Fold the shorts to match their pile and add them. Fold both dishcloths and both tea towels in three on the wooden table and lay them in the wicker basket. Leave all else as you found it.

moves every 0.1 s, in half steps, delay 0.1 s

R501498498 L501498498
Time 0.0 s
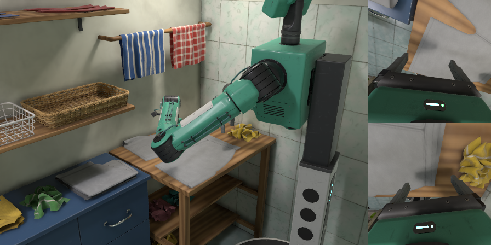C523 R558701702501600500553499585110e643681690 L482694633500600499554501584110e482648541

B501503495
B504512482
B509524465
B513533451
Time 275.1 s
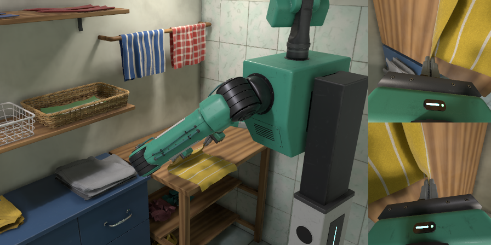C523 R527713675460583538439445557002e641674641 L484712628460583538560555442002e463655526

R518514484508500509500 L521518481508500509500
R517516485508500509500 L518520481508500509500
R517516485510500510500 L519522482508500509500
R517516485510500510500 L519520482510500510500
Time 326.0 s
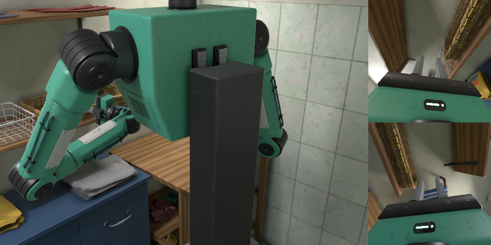C523 R448609606416483551512402488030e575640536 L403609559416483551487599511030e392632460

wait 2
B500498500
B501492501
B502484501
B502476502
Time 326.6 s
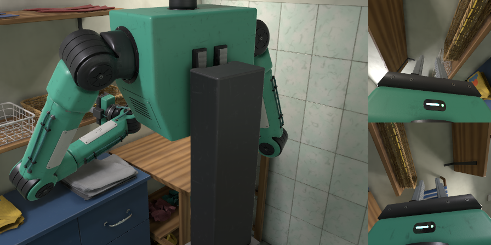C523 R450609607416483551512402488030e577640539 L405609560415483551487599511030e394632462

B503468503
B504460504
B505453504
B505448504
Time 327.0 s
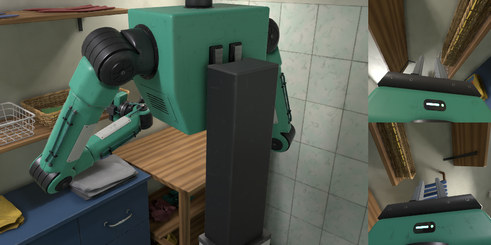C523 R461609618415483550513402488030e589640551 L417609571415483550487599511030e407632473

B506443505
R503498500 B506439505
B507435506
B507432506
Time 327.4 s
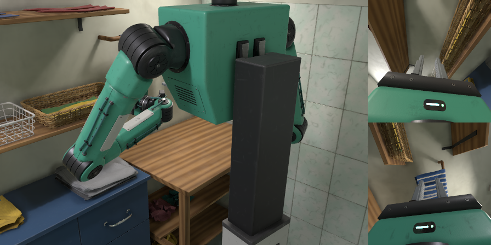C523 R479609636415483549513402488030e607640570 L435609587414483548487599511030e427632489

B507431506
B507431506
B507431506
B507433506
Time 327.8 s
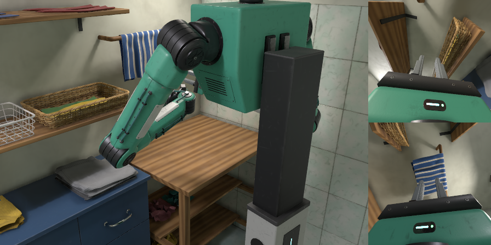C523 R499609656414483547513402489030e628640593 L457609607413483547487599510030e449632508

B506436505
B506440505
B506444505
B505449504
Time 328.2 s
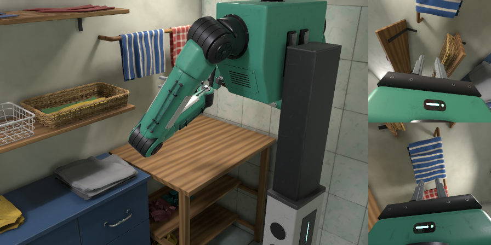C523 R516609675413483546513402489030e647640613 L475609625412483545486599510030e469632526

L498498496 B504455504
B504462503
B503470503
B502478502
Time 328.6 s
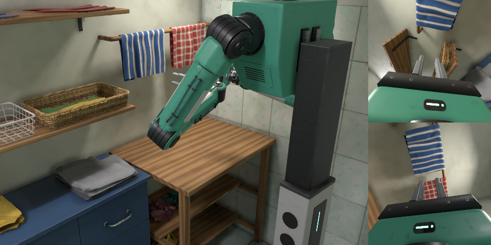C523 R527609686412483545513402489030e658640626 L486609636412483544486599510030e481632537

B502486501
hold
hold
hold
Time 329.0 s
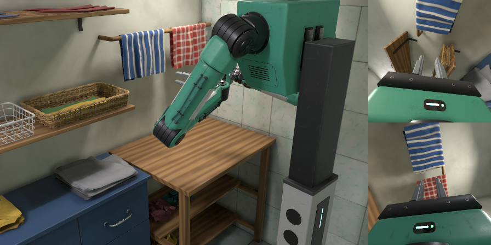C523 R529609689412483545513402489030e660641629 L488609638412483544486599510030e483632539

hold
hold
hold
hold
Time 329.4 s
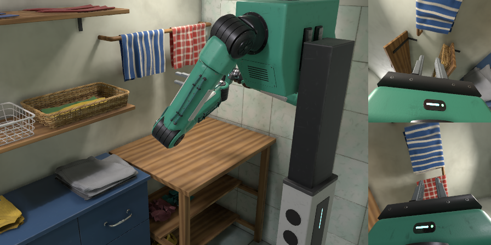C523 R529609689412483545513402489030e660640629 L488609638412483544486599510030e483632539

hold
hold
R501500496 L501500496
R501506498e499508502 L501508498e500508500
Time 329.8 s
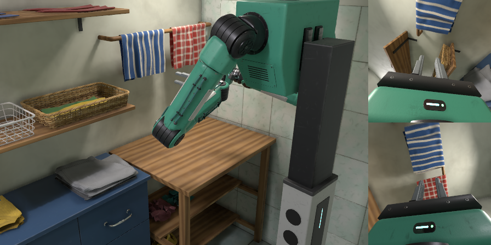C523 R529609688412483545513402489030e660640629 L488609638412483544486599510030e483632539

R501518498e497520503 L501518498e499520502
R501528498e499532504 L501528498e499532502
R501536498e499540502 L501536498e499538502
R500544497e498542499 L500544497e501542498
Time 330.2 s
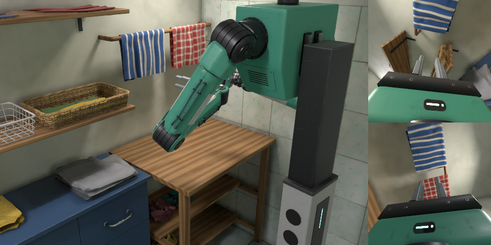C523 R529616689412483545513402489030e660647629 L488616638412483544486599510030e483638539

R500550497e497542495 L501548496e503542497
R503544497e498542496 L503544497e501540498
R503538497e499540502 L501540498e499540502
R501538498e499540504 L501538498e499540502
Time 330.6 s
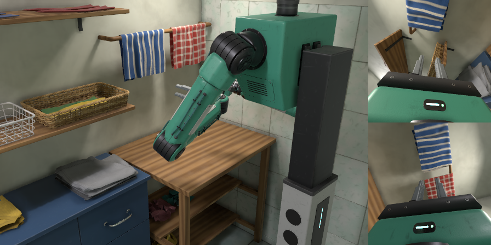C523 R529626688412483545513402489030e660656628 L488626638412483544486599510030e484647539

R501540498e497540503 L501540498e500540500
R501538498e497540503 L501536498e499540502
R500538497e499542502 L500538497e499540502
R500540497e499542502 L500540497e500542500
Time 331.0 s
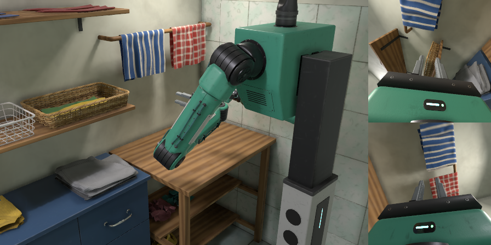C523 R529635689412483545513402489030e660665628 L488635638412483544486599510030e484656539

R500538497e499540504 L501538498e500542500
R503538497e500540503 L501538498e499540502
R501538498e499540502 L501538498e499540502
R501538498e499540502 L503538497e500540500
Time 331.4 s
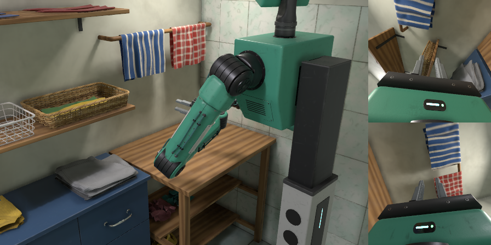C523 R529644689412483545513402489030e660674628 L488644638412483544486599510030e484665539

R501536498e499540502 L501538496e500540500
R501538498e499540502 L500538497e500540500
R500538497e499540502 L501538498e499540502
R500538497e499540502 L501538498e499540502
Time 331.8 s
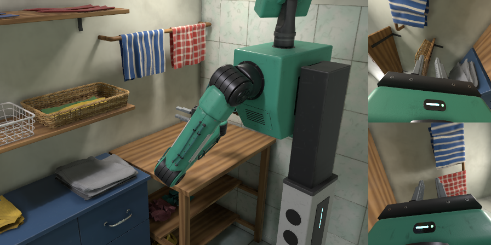C523 R529653689412483545513402489030e660683628 L488653638412483544486599510030e484674539

R501536498e500540503 L501536498e499540502
R501532498e501540506 L501534498e499540502
R501526498e500538510 L501526498e496538505
R501518498e500528510 L500516497e497526503
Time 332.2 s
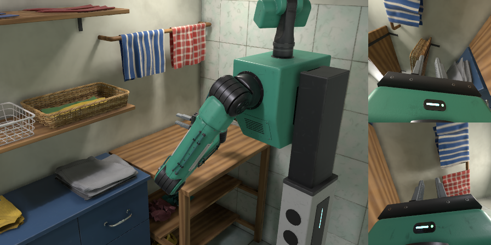C523 R529661689412483545513402489030e660692629 L488660638412483544486599510030e483683539

L500506497
hold
hold
hold
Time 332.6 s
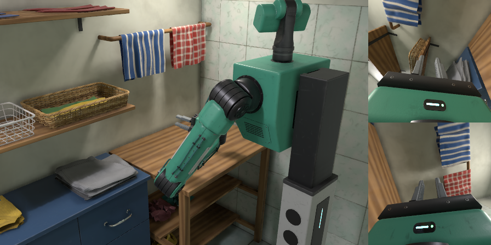C523 R529662689412483545513402489030e660693629 L488661638412483544486599510030e483684539

R500500497
R498498499 L499498502
R479488514505500507500 L478490518505500507500
R455476533511502514500 L453478536513502513500
R442474543515504517500 L438474548516502515500
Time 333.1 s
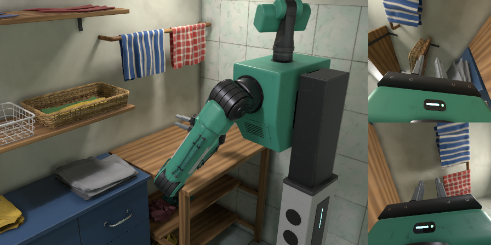C523 R526660691413479545517402486030e652695630 L485660641413479544483598513030e481682541

R440472542515502517500 L437472549517502517500e466472532
R442470540516502518500 L441470548516502518500e468470533
R446470541516504518500 L442470546515500517500e474472533
R445470540515504517500 L441470548516502515500
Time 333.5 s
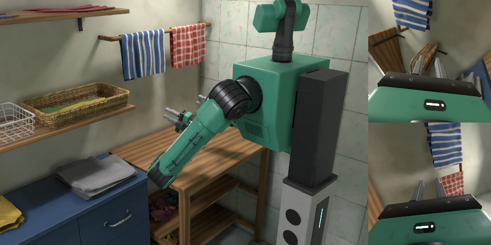C523 R512654701418462543529408474030e630697629 L471654653417462541471592525030e474676548

R443470542515502517500 L440470549516502515500
R443470542515502517500 L441472548515502517500
R445472543515504517500 L443472549515502517500
R445472543515504517500 L441472548516502515500e485468550
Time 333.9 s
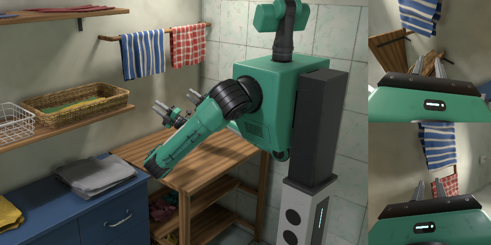C523 R499648711425447539540416463030e607694631 L457648664423448536460584536030e471671557

R445470543515504517500 L441470548516502515500e487466554
R445470543513502516500 L443470549515502517500e495466557
R447470540513502516500 L445472546513500516500e501466560
R467480525510502510500 L467482528508500509500
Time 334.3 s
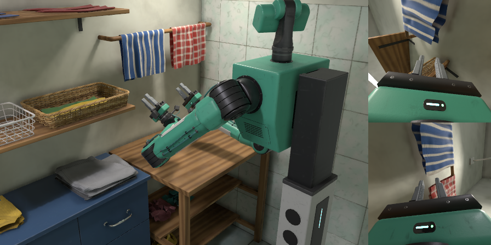C523 R487642721433434534550427454030e587685639 L443642675431434530450573547030e470663569

L491492508
hold
hold
L501500498500500500500
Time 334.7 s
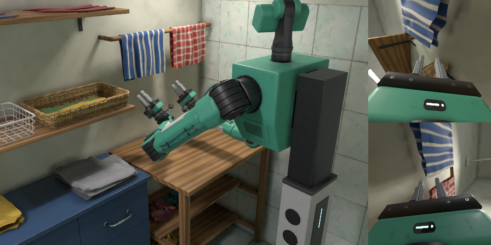C523 R484640723436430532552430451030e585684640 L441640677433432528449571548030e470662571

hold
R502500501
R502500501 L504498498
hold
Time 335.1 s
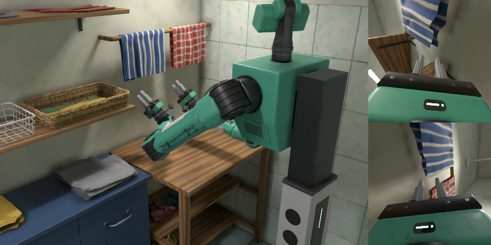C523 R484641723435431532551429451030e585683640 L440641678433432528449571548030e470662571

hold
hold
R488492508502502504500 L487486507503500503500
R475484515502504510500 L473474514508500506500
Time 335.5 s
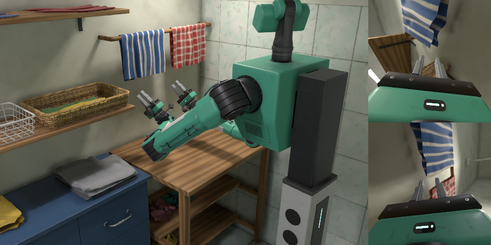C523 R483640724437430532552430450030e583682641 L439640678433431528448570549030e470662572

R466480519504504511500 L466470519508500509500
R468482520504504511500 L466470519507500508500
R469480519504504511500 L469468519507500508500
R473480517502504510500 L473470514508500506500
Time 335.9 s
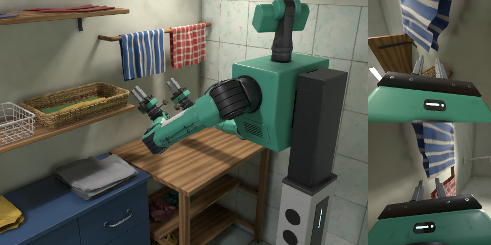C523 R475637729444424532556437447030e572672646 L431634683438425523444564553030e470656579

R485486509 L484482507505500504500
R497494500500502503500 L496492502
hold
R503496497500500500500
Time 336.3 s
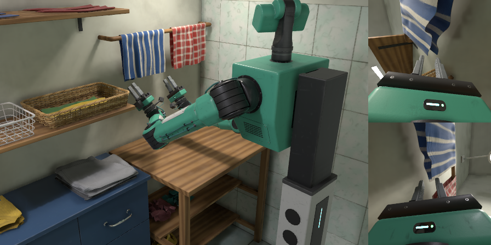C523 R473635730447422532557439445030e569669648 L429631684439424522443561554030e470654581

hold
R499492504 L494492501
R495486509499500502500 L487484503502500501500
R494482511500502503500 L487478503
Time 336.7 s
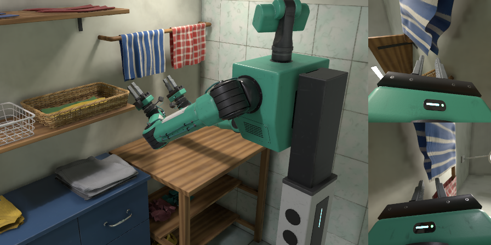C523 R472634732447422532557439446030e568667649 L427630685439424521443561555030e470653582

R495480506500502503500 L490480502
R499480504 L492480501500500503500
R500480503499502502500 L494478498
R502478501 L498478496
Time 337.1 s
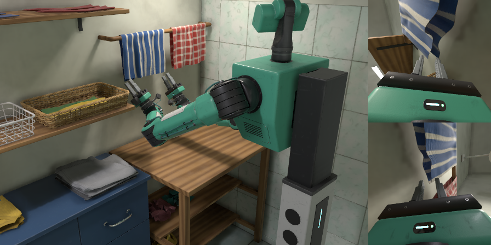C523 R471631733449421533558439445030e566665650 L425626685440423521442560555030e468651583

R501476498 L501476496
R503476497 L501476496
R503476497 L503476497
R503476497 L503476497
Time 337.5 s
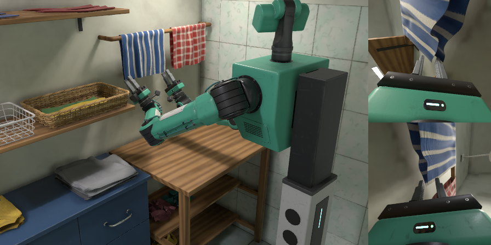C523 R470626733449421534557439445030e566665650 L425621685440423521442560555030e467650581

R504476498 L501478498
R504484498 L501486498
hold
hold
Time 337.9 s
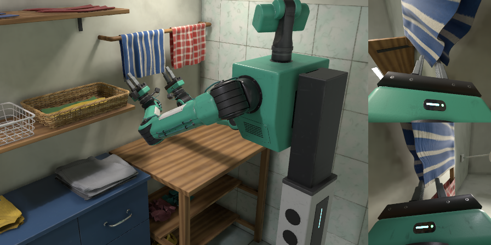C523 R470623733449421534557439445030e566665649 L424619685440423521442560555030e466649581

hold
hold
R505496497 L504496498
R505494497
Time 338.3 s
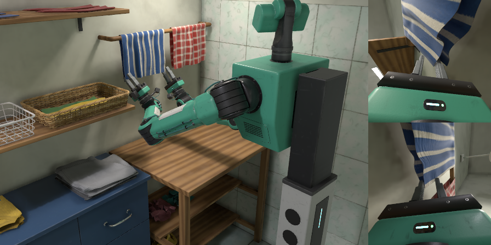C523 R470623733449421534557439445030e566665649 L424619685440423521442560555030e466649581

hold
L503498500
hold
hold
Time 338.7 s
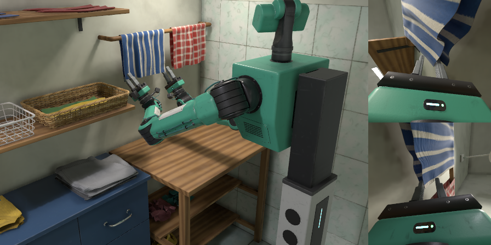C523 R471623733449421534557439445030e566665649 L424619685440423521442560555030e466649581

hold
R504498495502500501489 L505496497500500500489
R504498495502500501480 L505496497500500500480
R505496497
L503498497
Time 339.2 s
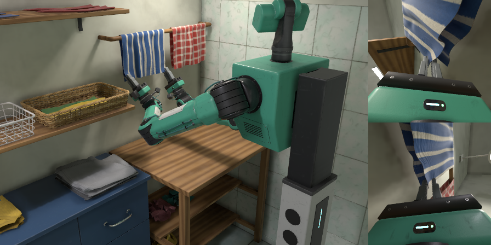C523 R471623733449421533558440445009e566665649 L425619685440423521442560555010e466649581

R504498498500500500495 L504498495500500500490
R504498498500500500491
L504496498
hold
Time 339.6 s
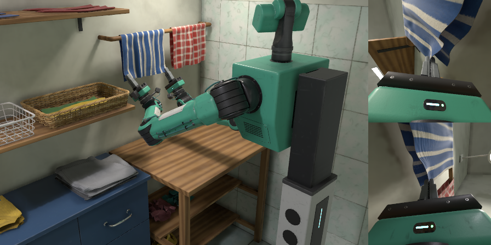C523 R471622732449421533558440445002e566665649 L425619684440423521442560555002e466649580

hold
hold
hold
hold
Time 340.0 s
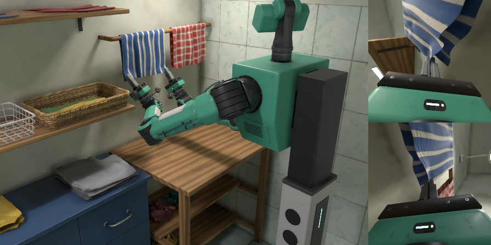C523 R471622732449421533558440445002e566666649 L425618685440423521442560555002e466649581

hold
hold
hold
hold
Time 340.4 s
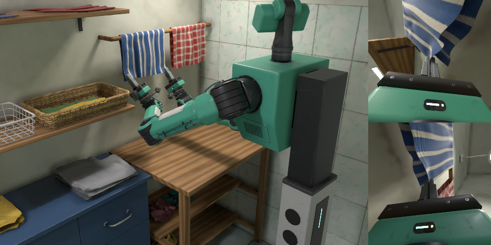C523 R471622732449421533558440445002e566666649 L425618685440423521442560555002e466649581

hold
R518502491494500498500 L516504490497502497500
R531504484489502494500 L529510483491502495500
R538506479489502494500 L536512478489502494500
R536506480491502495500 L534512476489504494500
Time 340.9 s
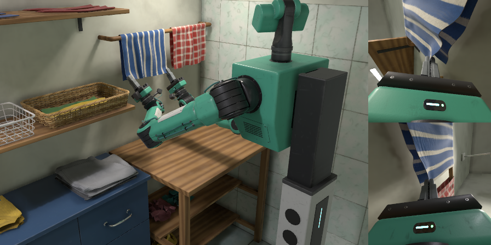C523 R475623730447424538555435448002e570673642 L429620682438426525444564553002e464653575

R537514483491502492500e536536478 L535518479489504494500e492514468
R535516482491502492500e544538481 L534520481489502494500e494514472
R538516479489500491500e545538480 L536520480489502491500e499518473
R539518477488500490500e544534477 L540524479489500488500
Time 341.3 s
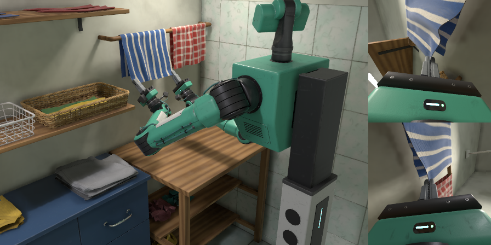C523 R482627726443430544551429452002e580682636 L436625678435431533449571548002e462657567

R539520477489500488500e544532477 L539526477489500488500
R539524477489500488500e548530479 L537528476489500488500
R539528477489500488500e549528481 L539532477489500488500
R539530477490500487500e549526481 L539534477489500488500
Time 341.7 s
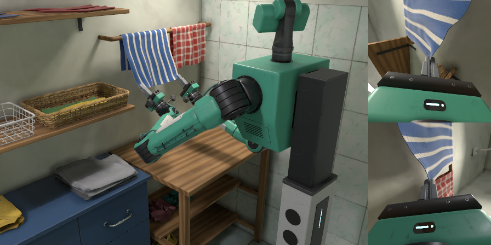C523 R490632721438440550544420459002e591689631 L444631673429441538456580542002e464662560

R539532477490500487500e551526482 L539536477489500488500
R537530476489500488500e549522483 L536534478490500490500
R525518485 L524520486493500492500
L509506495
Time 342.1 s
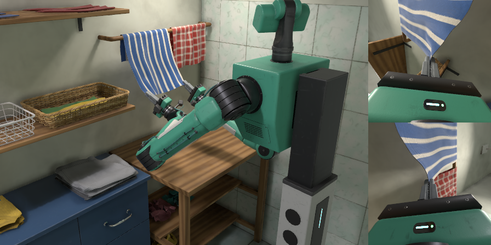C523 R498639716433450554536413466002e601694627 L452639668425450543463586535002e466666556

R500500500
hold
hold
hold
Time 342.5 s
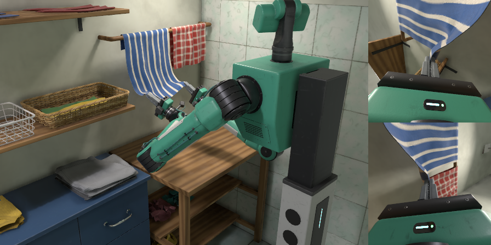C523 R498639716433450554537413466002e601694626 L452639668424451543464587534002e466666556

L504494498
hold
hold
hold
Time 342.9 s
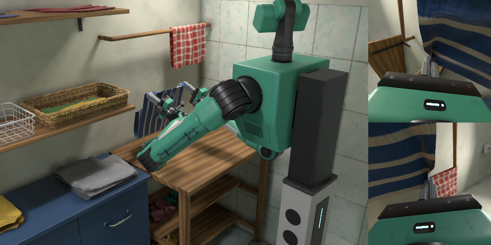C523 R498639716433450554537414466002e601694626 L452639668424451543464587535002e466666556

hold
hold
hold
hold
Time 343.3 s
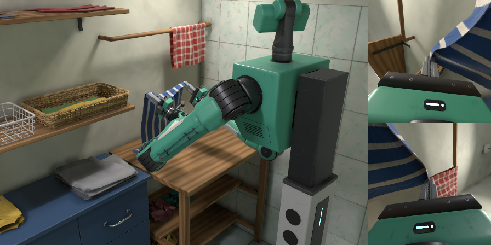C523 R498639716433450554537414466002e601694626 L452639668424451543464587535002e466666556

hold
hold
hold
hold
